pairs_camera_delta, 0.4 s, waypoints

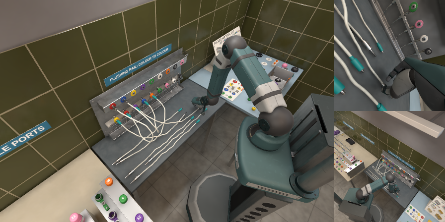R 220 -25 1294, 23 44 87, -72 -52 46, 7, tips 15 31 124, 16 62 125, 6 43 75. Base. Camera 983, 1 -66 -75

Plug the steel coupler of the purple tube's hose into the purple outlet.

position x=+0 y=+12 z=+11 rotation rx=+0.5 ry=+0.0 rz=+0.0 grip=+1 thumb thumb_x=+0 thumb_y=+1 thumb_z=+0 index index_x=+0 index_y=+1 index_z=+0 middle middle_x=+0 middle_y=+0 middle_z=-1 | base forward=+0 left=+0 turn_left=+0.0
